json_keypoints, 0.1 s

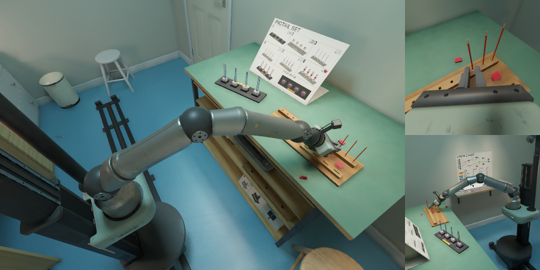R 850 -288 55, 75 -35 -56, -42 -91 0, 12. Base. Camera 224 -435 697, 26 58 -77, 87 -49 -8
{"arm": {"points": [759.8, -246.2, 122.1, 857.0, -273.4, 55.2, 843.5, -302.4, 55.0]}, "base": [0.0, 0.0, 0.000]}

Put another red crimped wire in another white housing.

{"arm": {"points": [763.6, -249.0, 121.8, 860.8, -276.2, 55.0, 847.4, -305.2, 54.9]}}
